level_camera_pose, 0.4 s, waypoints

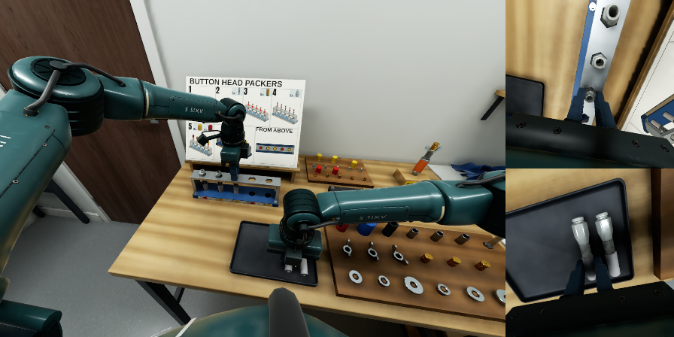R 92 475 216, 2 100 2, 98 -2 -18, 17. L -57 392 456, -1 100 0, 14 0 99, 18. Base. Head 8 39. Camera 493, 0 63 78, 100 0 0
R523619304502600502598498482017 L486598364499600500514500599018 B500500500 E500500

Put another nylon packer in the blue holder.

R523615304502600502598498482011 L486598364499600500514500599033
